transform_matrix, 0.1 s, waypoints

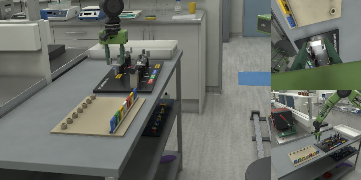R 922 21 143, 0 0 -100, 90 -43 0, 47. Base. Camera 1199 1561 546, -21 -92 -32, -97 24 -6
matrix: 0.428 0.904 0.003 0.922 0.904 -0.428 0.001 0.021 0.003 0.002 -1.000 0.143; gripper: 0.047
base: 0.000 0.000 0.000

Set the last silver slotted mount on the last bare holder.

matrix: 0.467 0.884 -0.001 0.885 0.884 -0.467 0.002 -0.016 0.002 -0.002 -1.000 0.143; gripper: 0.039
base: 0.000 0.001 0.000
